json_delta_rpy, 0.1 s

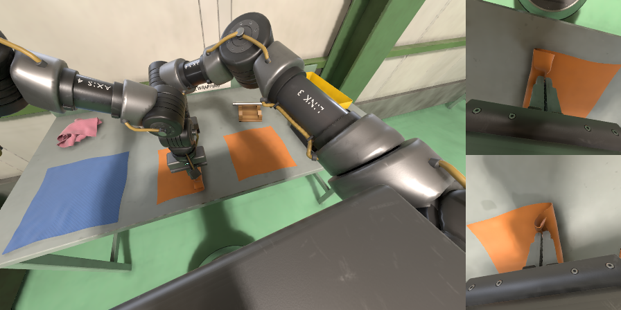R 591 -19 41, 0 -1 -100, -10 -100 1, 2. L 438 -4 42, 0 0 -100, 9 100 0, 2. Base. Head -22 52. Camera 120 -28 523, 57 -23 -79, -37 -93 0

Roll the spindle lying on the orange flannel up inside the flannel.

{"right": {"position": {"x": 0.5, "y": 1.3, "z": -0.2}, "rotation": {"roll": -1.4, "pitch": 0.6, "yaw": 0.0}, "grip": 0.00}, "left": {"grip": 0.00}}
